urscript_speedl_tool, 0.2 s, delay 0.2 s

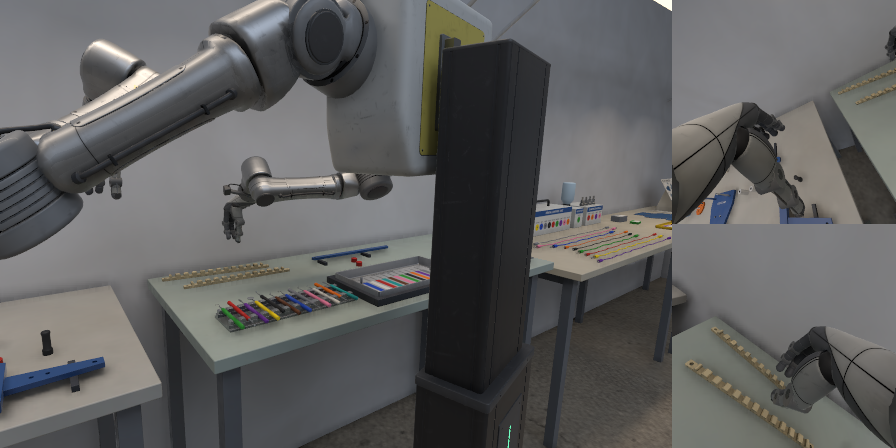R -307 274 1232, -4 100 4, -62 -5 79, 28, tips 15 29 135, 25 73 135, 6 73 135, -11 73 131. L -438 87 787, 0 100 0, 77 0 -64, 104, tips 9 10 133, 25 -112 135, 6 -113 135, -11 -113 131. Base. Camera 1261, 0 18 98, 100 -2 0

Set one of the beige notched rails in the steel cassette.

speedl(in_tool([0.000, -0.002, 0.000, 0.00, 0.00, 0.00]), a=5) # right
rq_move(186) # right
set_thumb([0.000, 0.000, 0.000]) # right
set_index([0.000, 0.000, 0.000]) # right
set_middle([0.000, 0.000, 0.000]) # right
set_ring([0.000, 0.000, 0.000]) # right
speedl(in_tool([0.000, 0.000, 0.000, 0.00, 0.00, 0.00]), a=5) # left
rq_move(0) # left
set_thumb([0.000, 0.000, 0.000]) # left
set_index([0.000, 0.000, 0.000]) # left
set_middle([0.000, 0.000, 0.000]) # left
set_ring([0.000, 0.000, 0.000]) # left
set_base([0.000, 0.000, 0.00])
